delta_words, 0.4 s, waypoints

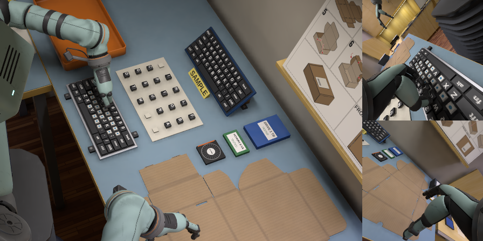R 61 1190 571, 0 100 0, 97 0 26, 81, tips 13 -10 103, 18 89 104, 3 90 105. L -125 1372 1073, 1 100 0, -43 0 90, 6, tips 15 -25 91, 15 -50 92, 5 -36 57. Base. Camera 1393, 6 80 60, 100 -7 0

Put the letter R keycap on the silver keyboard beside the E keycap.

R right 1 L down 8 tipaway 0 close 3t500498499i501504498m500500500 B500500500
